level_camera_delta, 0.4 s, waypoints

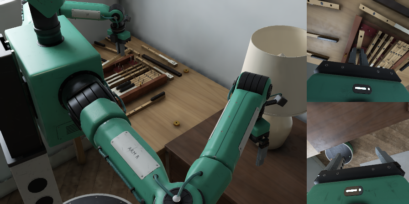R 217 765 762, 0 100 0, 49 0 -87, 110. L -211 938 1625, 0 100 0, 78 0 -62, 11. Base. Camera 1824, -3 61 79, 100 5 0

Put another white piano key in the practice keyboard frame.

R500500500500500500500 L541523477501523500489 B500500500
